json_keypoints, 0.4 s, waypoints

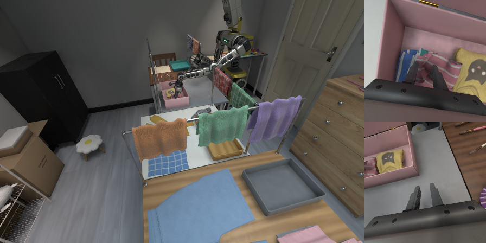R 443 -142 929, 64 0 -77, -1 -100 0, 24. L 658 197 845, 32 -1 -95, -1 -100 1, 34. Base. Camera 809 1454 1583, -12 -76 -64, -98 20 -6
{"right": {"points": [366.6, -141.9, 1021.5, 443.4, -120.3, 929.3, 443.1, -164.6, 929.3]}, "left": {"points": [619.9, 198.3, 958.5, 658.1, 170.6, 844.9, 658.4, 224.3, 844.7]}, "base": [0.0, 0.0, 0.000]}

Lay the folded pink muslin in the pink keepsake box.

{"left": {"points": [620.7, 197.9, 938.7, 658.6, 171.2, 824.8, 658.9, 224.9, 825.0]}, "base": [-0.1, 0.0, 0.000]}
